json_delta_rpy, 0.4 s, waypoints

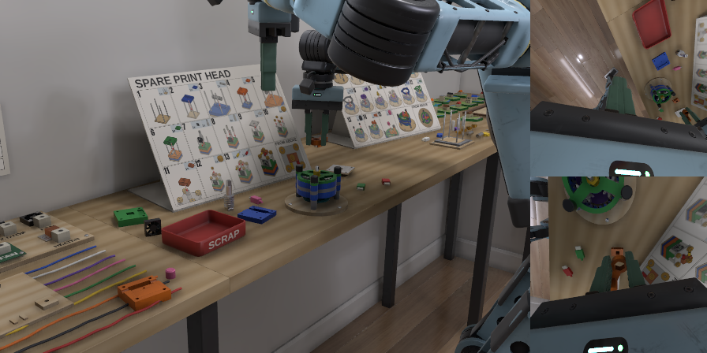R 454 -15 118, 1 1 -100, 96 27 1, 23. L 402 366 301, 0 0 -100, 56 -83 0, 0. Base. Camera 38 1177 429, 40 -87 -30, -91 -41 0

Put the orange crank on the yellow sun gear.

{"right": {"position": {"x": -0.4, "y": 1.0, "z": 0.2}, "rotation": {"roll": -0.1, "pitch": 0.0, "yaw": 0.0}, "grip": 0.00}, "left": {"position": {"x": -0.6, "y": 1.0, "z": -0.2}, "rotation": {"roll": -0.1, "pitch": 0.0, "yaw": 0.0}}, "base": {"forward": -22.3, "left": 58.5, "turn_left": 0.0}}
